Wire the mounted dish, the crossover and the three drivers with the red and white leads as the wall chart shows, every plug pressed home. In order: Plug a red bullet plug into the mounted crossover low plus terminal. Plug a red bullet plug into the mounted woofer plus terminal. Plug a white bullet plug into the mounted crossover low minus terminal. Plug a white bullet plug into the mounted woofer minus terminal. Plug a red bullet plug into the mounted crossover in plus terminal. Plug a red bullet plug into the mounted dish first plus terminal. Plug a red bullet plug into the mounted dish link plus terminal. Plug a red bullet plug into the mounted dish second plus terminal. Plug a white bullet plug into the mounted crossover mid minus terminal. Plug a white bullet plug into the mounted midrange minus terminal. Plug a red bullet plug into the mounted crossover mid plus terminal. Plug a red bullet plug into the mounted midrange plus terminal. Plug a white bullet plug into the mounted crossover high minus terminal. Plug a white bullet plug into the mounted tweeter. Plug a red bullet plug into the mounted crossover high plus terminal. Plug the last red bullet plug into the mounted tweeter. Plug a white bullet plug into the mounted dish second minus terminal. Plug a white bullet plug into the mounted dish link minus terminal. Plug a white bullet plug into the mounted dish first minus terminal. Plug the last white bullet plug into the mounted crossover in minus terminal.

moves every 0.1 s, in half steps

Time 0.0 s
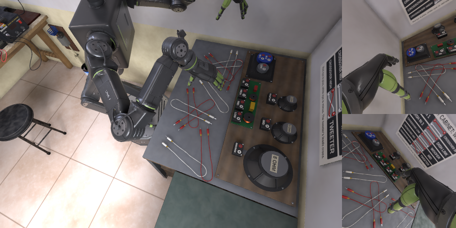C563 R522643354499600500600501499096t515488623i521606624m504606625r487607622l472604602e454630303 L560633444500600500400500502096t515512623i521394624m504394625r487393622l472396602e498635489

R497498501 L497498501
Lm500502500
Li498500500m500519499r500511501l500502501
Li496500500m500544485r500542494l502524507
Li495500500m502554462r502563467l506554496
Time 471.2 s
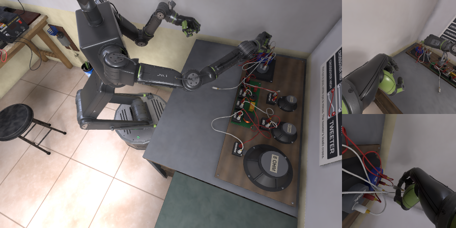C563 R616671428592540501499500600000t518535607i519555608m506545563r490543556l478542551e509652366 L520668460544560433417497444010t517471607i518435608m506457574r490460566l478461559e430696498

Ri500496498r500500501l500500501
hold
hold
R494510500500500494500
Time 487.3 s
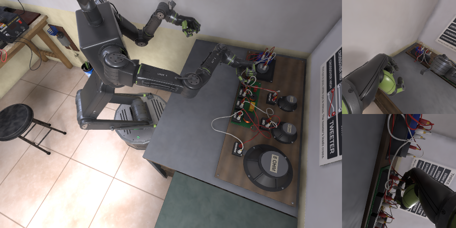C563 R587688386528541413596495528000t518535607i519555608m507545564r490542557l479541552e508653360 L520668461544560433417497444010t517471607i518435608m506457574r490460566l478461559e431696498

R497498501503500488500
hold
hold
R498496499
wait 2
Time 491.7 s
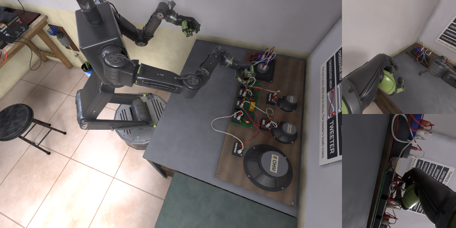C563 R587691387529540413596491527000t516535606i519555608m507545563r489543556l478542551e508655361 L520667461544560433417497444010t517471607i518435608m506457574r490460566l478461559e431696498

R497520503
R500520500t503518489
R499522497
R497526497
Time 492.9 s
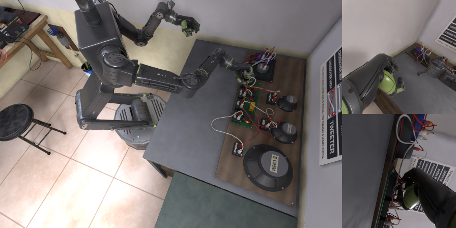C563 R587693387529540413596489527000t512536605i519555608m507545563r489543556l478542551e507657362 L519667461544560433417497444010t517471607i518435608m506457574r490460566l478461559e431696498

hold
R499524502
R499520502t507517491l499500500
R497510501t507513494i503488492m500499501r500500502l500499501
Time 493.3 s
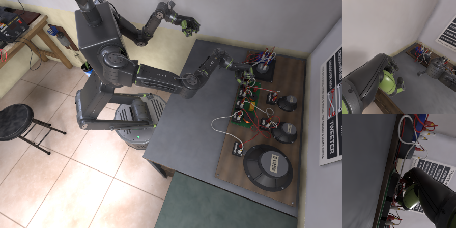C563 R587694387529541413596490527000t512536605i519555608m507545564r489543556l478542551e507657362 L519667461544560433417497444010t517471607i518435608m506457574r490460566l478461559e431696498

R497498501t506504498i501498497m500497504r501497504l501499503
R497494501t505498501i500505500m499499509r501498508l501499505
R497492501t504497501i499507500m499500508l500499504
R497486501t503497501i499507500m499501506r500500504
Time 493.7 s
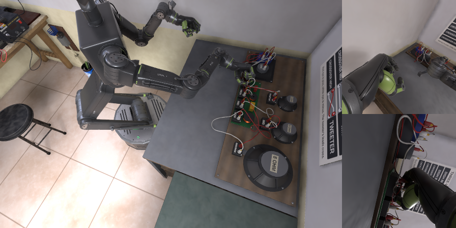C563 R587693387529540413596491528004t517533606i518560608m506543573r490540564l478540556e507656361 L520668461544560433418497444010t517471607i518435608m506457574r490460566l478461559e431696499

R498484499i499503500m500501504r500500502l500500502
R498484499i499500500m500500503r500500502
R498488499i500499500m500500501l500500502
R497492501t499501500m500500499l501499502
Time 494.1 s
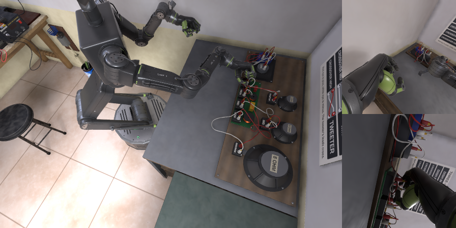C563 R587691387529540413596491528006t518532607i518562608m506544576r490540566l478540558e507655361 L520668461544560433418497444010t517471607i518435608m506457574r490460566l478461559e431696498

Rl501499502
hold
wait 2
R497484501
R497468501
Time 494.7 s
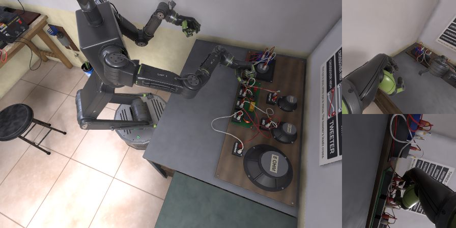C563 R587689387529540413596491528005t517533607i518562608m506544575r490540566l479539559e508655361 L520668460544560433417497444010t517471607i518435608m506457574r490460566l478461559e431696498

R497458501e508476497
R495454502
R492446510
R484438513
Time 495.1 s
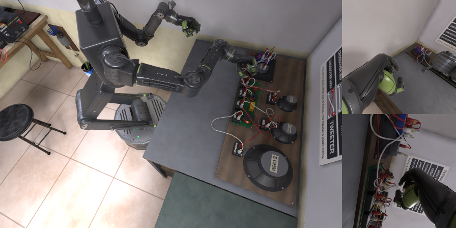C563 R586679388529540413596491528005t517533607i518562608m506544575r490540566l479539560e509650359 L520668460544560433417497444010t517471607i518435608m506457574r490460566l478461559e430696498

R468430509504498501500
R451428498507496503500t500496500i499503500
R440438484511492504500
R433448473515490506500
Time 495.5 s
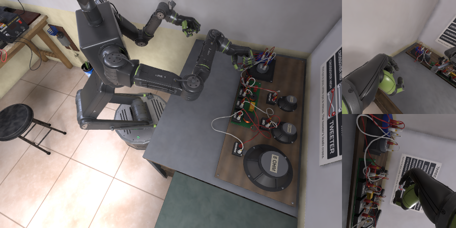C563 R575665387532546418594492532009t517530607i518564608m506544575r490540566l479539560e508645351 L520668461544560433417497444010t517471607i518435608m506457574r490460566l478461559e430696498

R431460462516488509500i500501500e478480420
R433470458518488509500e473480418
R436476457518488509500
R437484457516490509500
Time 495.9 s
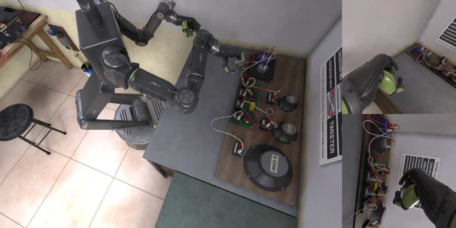C563 R562660379536558427591493540010t517529607i518565608m506544575r490540566l479539560e503642334 L520668460544560433417497444010t517471607i518435608m506457574r490460566l478461559e430696498

R446488459514492508500
R452492463512494507500
R459494468509496504500
R467496476504496501500
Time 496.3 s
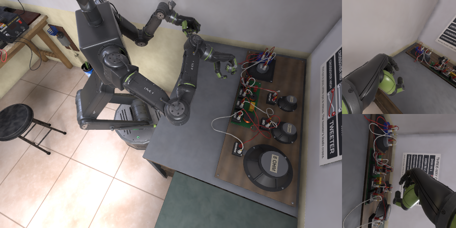C563 R553659371538565434590492544010t517529607i518565608m506544575r490540566l479539560e495640321 L520668460544560433417497444010t517471607i518435608m506457574r490460566l478461559e430696498

R482498486
R493498495
hold
hold
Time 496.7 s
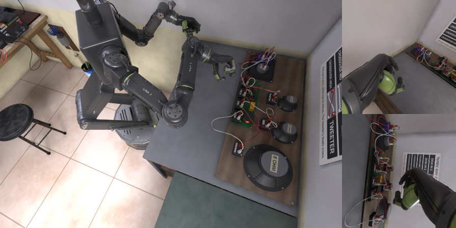C563 R551659370538565434589493544010t517529607i518565608m506544575r490540566l479539560e493640319 L520668460544560433418497444010t517471607i518435608m506457574r490460566l478461559e430696499

hold
hold
hold
hold
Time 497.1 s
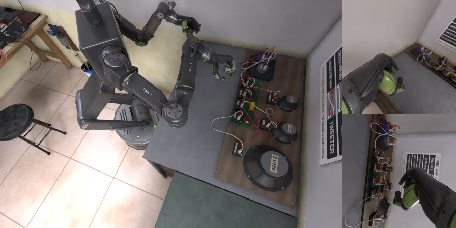C563 R551659370538565434589493544010t517529607i518565608m506544575r490540566l479539560e493640319 L520668460544560433418497444010t517471607i518435608m506457574r490460566l478461559e430696499

hold
hold
hold
hold
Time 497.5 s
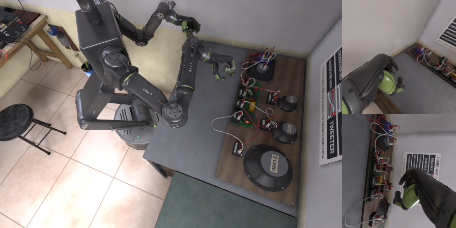C563 R551659370538565434589493544010t517529607i518565608m506544575r490540566l479539560e493640319 L520668460544560433418497444010t517471607i518435608m506457574r490460566l478461559e430696499

done
